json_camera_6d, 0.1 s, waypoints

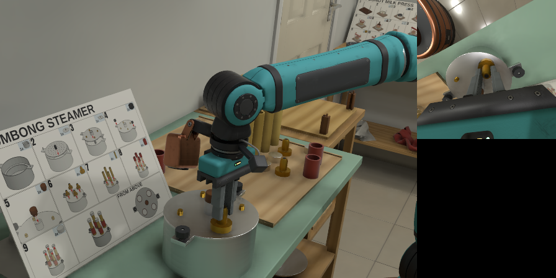R 27 135 1097, -7 92 38, -66 25 -71, 20. Camera 1514, 7 -92 -39
{"arm": {"position": [0.027, 0.135, 1.097], "rotation": [0.750, 0.302, -0.588, -0.657, 0.247, -0.712], "gripper": 0.020}}

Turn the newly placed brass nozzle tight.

{"arm": {"position": [0.026, 0.134, 1.098], "rotation": [0.459, 0.374, -0.806, -0.886, 0.123, -0.448], "gripper": 0.000}}
